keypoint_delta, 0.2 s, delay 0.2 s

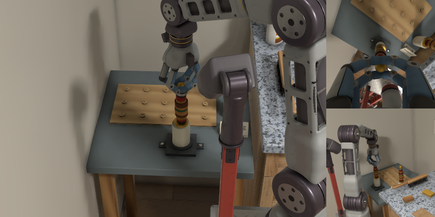R 29 906 1180, 0 100 0, 86 0 51, 0, tips 18 -4 129, 18 5 129, -18 5 129, -18 -5 129. Camera 1118, -1 64 77, 100 2 0

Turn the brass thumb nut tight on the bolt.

R500501500495500519506500481t500517487i500475479m500474479r500526478
